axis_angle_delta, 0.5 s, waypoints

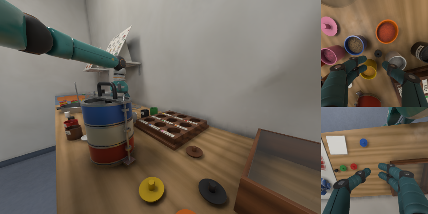R 290 -300 283, 0 -1 -100, 5 100 -1, 17, tips 0 -17 145, 12 17 147, -12 16 147. L 412 633 79, -6 -1 -100, 90 -43 -5, 34, tips 0 26 146, 12 -26 147, -12 -25 147. Base. Head 46 14. Camera 173 67 231, 68 70 -25, 72 -70 0

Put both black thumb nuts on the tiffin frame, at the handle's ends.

right position: 0.0 0.0 0.0; gripper: 1.7; thumb: 0.0 0.0 0.0; index: 0.0 0.1 0.0; middle: 0.0 0.0 0.0
left position: 0.4 0.0 -1.0; rotation: -0.04 -0.05 -1.00 32.7; thumb: 0.0 0.0 0.0; index: 0.0 0.1 -0.1; middle: 0.0 -0.1 0.0
head: -0.1 0.0
